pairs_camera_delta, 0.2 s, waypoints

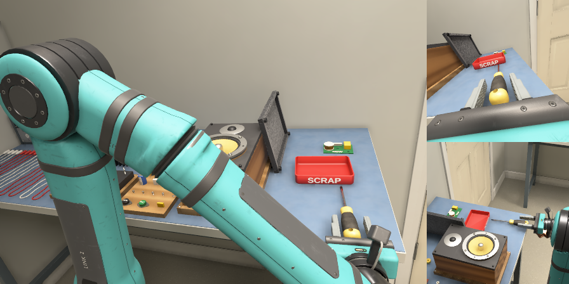R 288 169 605, 27 -39 88, 95 -2 -30, 50. Camera 476, -15 -90 -42

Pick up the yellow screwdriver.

position x=+4 y=+7 z=+16 rotation rx=-0.1 ry=+0.1 rz=+0.1
